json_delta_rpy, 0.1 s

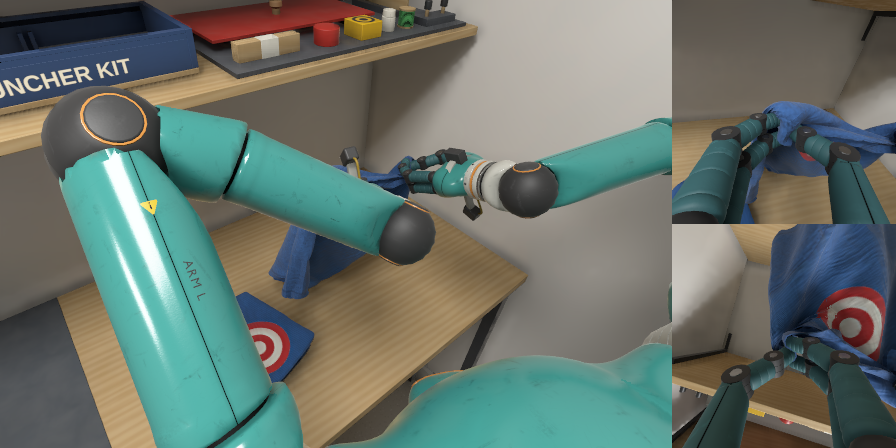R 521 -108 349, 91 20 -35, -32 89 -32, 0, tips 0 4 141, 12 8 144, -12 11 145. L 489 65 355, 94 9 -34, 11 -99 4, 0, tips 0 10 145, 12 -7 145, -12 -2 147. Base. Camera -33 230 738, 72 -25 -65, -30 -95 3

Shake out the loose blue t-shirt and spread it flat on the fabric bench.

{"right": {"position": {"x": 6.6, "y": 0.6, "z": 30.1}}, "left": {"position": {"x": 6.1, "y": 1.2, "z": 30.3}}}
